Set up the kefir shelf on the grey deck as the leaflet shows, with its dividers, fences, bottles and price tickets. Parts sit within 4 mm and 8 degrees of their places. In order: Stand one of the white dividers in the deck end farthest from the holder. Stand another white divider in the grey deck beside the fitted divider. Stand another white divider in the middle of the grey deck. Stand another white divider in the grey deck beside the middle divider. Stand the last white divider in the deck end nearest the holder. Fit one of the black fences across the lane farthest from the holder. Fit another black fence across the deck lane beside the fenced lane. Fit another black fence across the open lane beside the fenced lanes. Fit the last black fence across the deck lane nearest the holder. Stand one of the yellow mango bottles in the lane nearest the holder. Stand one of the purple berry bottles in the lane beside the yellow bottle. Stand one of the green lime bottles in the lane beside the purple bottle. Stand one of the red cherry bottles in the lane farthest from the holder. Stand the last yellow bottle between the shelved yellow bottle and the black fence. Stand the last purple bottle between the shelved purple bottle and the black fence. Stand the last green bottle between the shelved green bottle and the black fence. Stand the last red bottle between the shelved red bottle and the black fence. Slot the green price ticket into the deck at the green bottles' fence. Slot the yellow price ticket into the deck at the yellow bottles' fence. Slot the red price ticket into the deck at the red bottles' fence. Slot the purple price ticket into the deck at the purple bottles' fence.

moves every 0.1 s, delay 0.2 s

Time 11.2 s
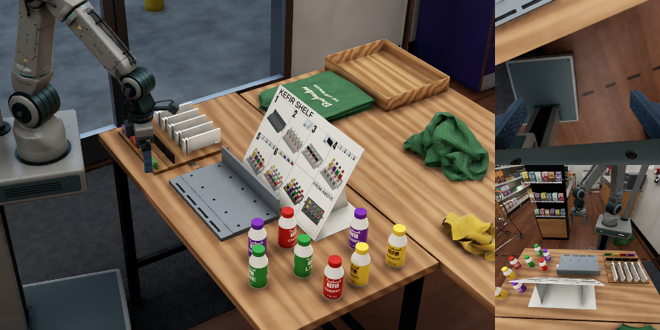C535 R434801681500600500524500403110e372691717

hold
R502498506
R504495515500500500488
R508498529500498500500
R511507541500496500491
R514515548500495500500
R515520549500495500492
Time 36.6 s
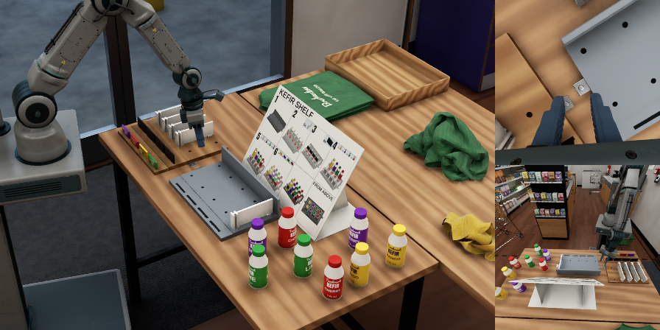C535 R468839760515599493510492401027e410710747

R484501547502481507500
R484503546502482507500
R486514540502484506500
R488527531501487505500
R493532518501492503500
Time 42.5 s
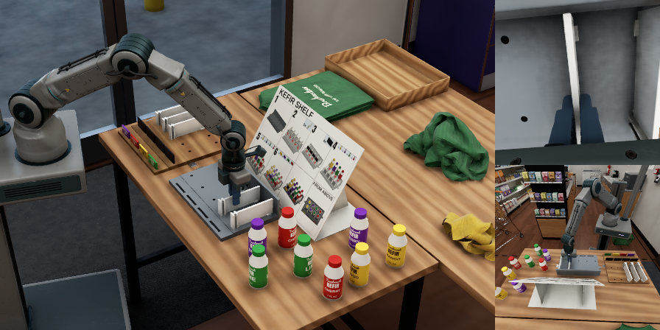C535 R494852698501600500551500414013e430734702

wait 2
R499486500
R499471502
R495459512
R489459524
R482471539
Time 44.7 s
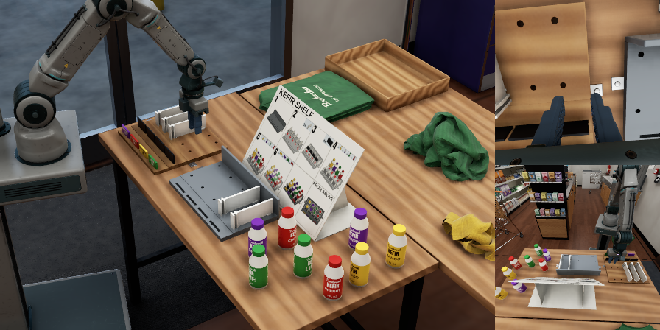C535 R462836775501600500551499414027e412711745

R481521544e503515529
R485535533e509522531
R492539518e513523524
R497531507501500500500e512519515
R500518501e507511506
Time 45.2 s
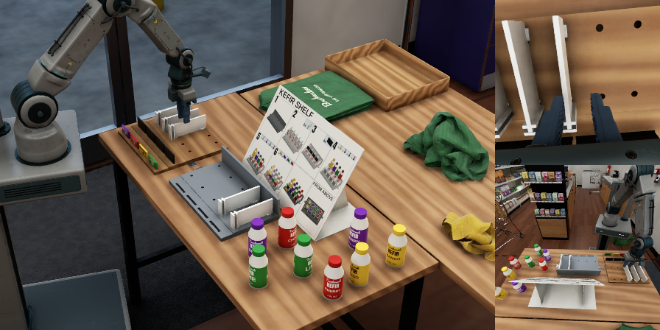C535 R452844799501600500551499414027e412717760

Re503504501
hold
R500499499
hold
hold
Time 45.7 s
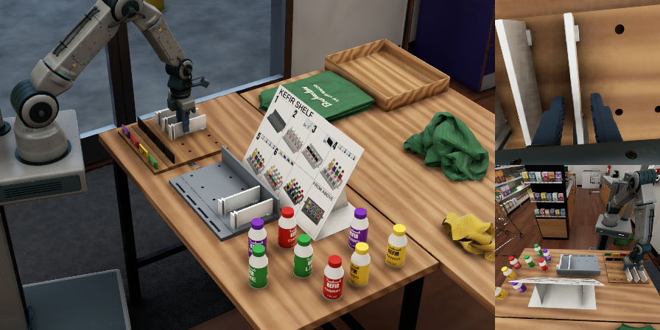C535 R451852801501600500551500414027e415722764

R500500500500500500473
hold
hold
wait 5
R501487499
R502474496
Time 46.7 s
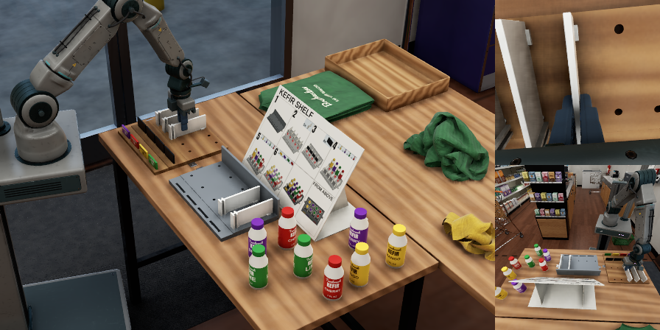C535 R451852801501600500551500414005e415722764

R505463486
R509463474
R515470462
R519481454
R520488449
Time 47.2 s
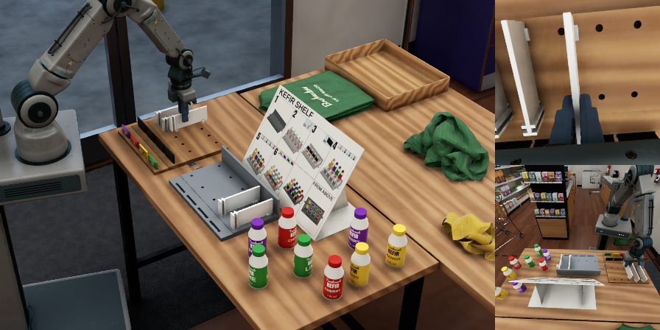C535 R453840796501600500551500414005e411714757

R521490449
R521490449
R521491449
R521491448
R521491448
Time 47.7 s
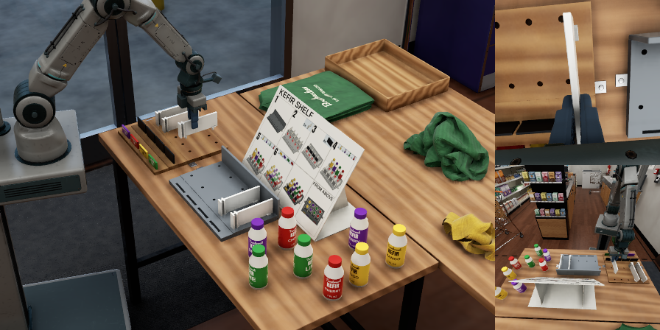C535 R463833771501600501551500414005e411709740

R521490449
R521490449
R521490449
R521491448
R521492449
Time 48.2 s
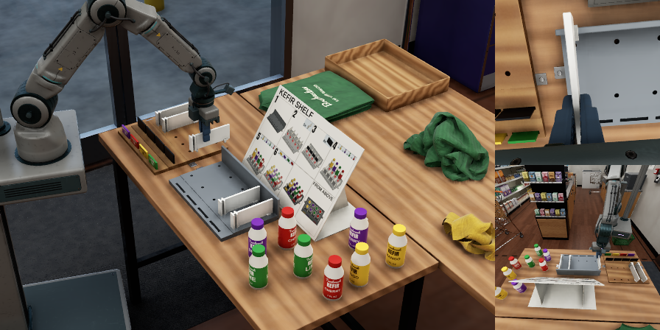C535 R473828744501600501551500414005e412709726

R520496450
R518510456
R514527464
R509542479
R504548491499500500500
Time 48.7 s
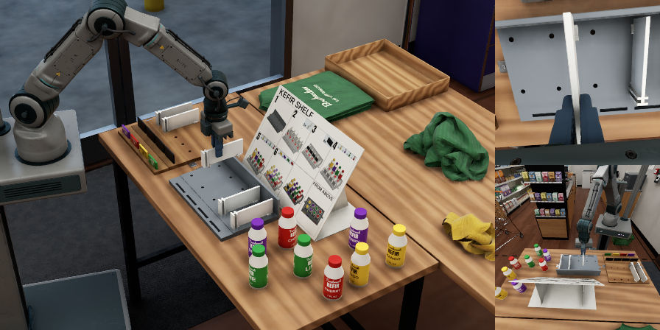C535 R483826719501600501551500414005e415712714

R500542499
R500531501
R500516501
hold
hold
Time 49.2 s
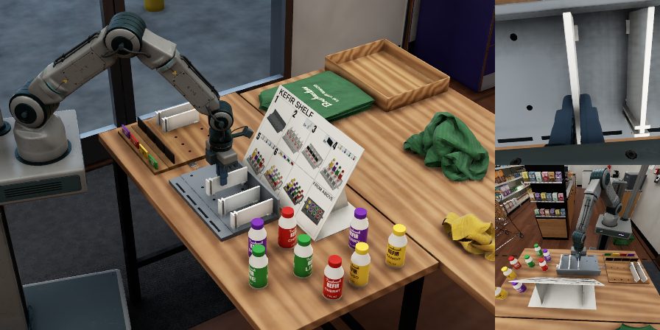C535 R485846713500600500551500414005e425724711

hold
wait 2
R499501500
R499503500501500499500
R500505500
R500507500
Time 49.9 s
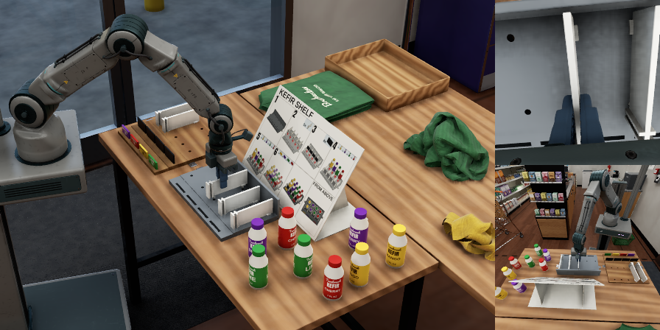C535 R485848713501600500551499414005e426724711

R500509500
R500509500
R500506500
hold
hold
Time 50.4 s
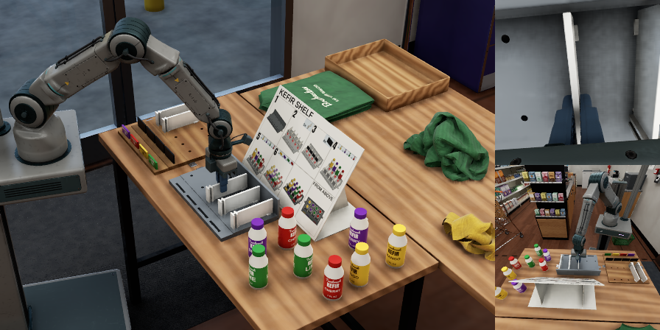C535 R485852713501600501551500414005e427727711

R500501500500500500519
hold
hold
hold
hold
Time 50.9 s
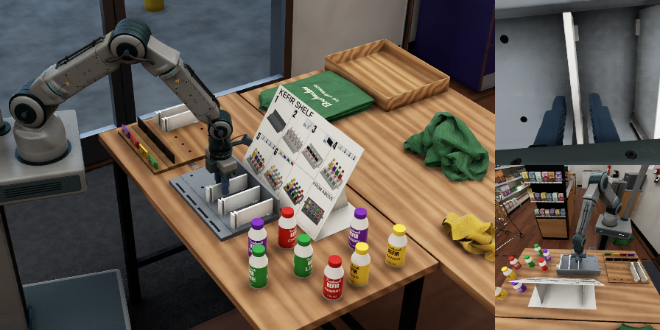C535 R485852713501600501551500414024e428727711

hold
R500486500
R499472501
R496459508
R492457518
R486467534
R480483546
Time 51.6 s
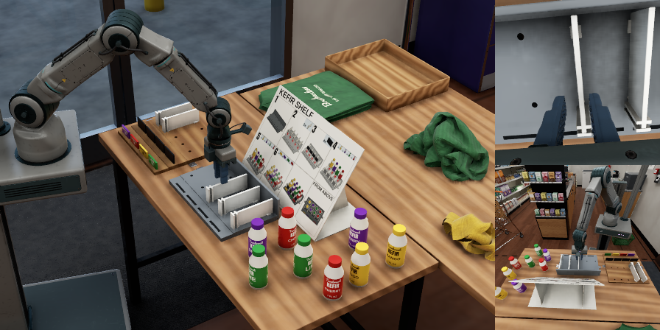C535 R484840715502600500551500414024e423721712

R478496553
R478500554
R477502553
R477502553
R477502554
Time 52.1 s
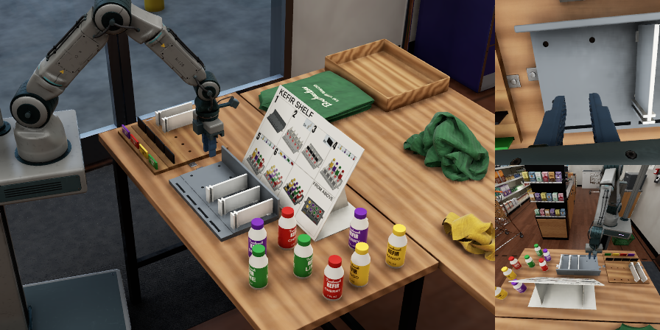C535 R475834739502600500551500414024e415712724

R477502554500500501503
R477502554
R476502553
R477502553
R477502554
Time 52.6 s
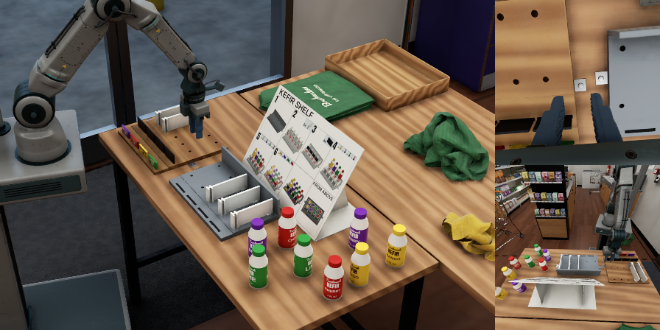C535 R463835767501600500551500414027e412710739

R478502554
R477502554e494505527
R477504553
R478508551
R482521543
